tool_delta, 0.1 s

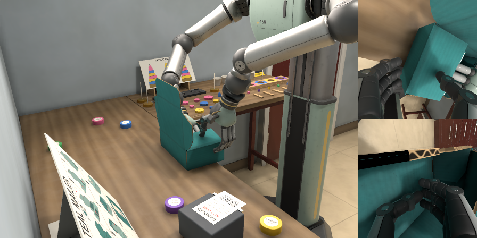R 36 547 1047, 31 67 -67, 29 -74 -60, 0, tips 0 1 137, 23 11 144, 0 14 145, -23 10 144. L 93 475 980, -33 93 17, -67 -36 65, 64, tips 0 45 145, 23 -37 147, 0 -37 147, -23 -37 146. Base. Camera 566, -2 37 93, 100 5 0

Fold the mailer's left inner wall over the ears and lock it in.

R502493504495500500513t500484508i500504503m500502502r500504503 L499500504505500514490t500494500i500504500m500504500r500504500 B500500500
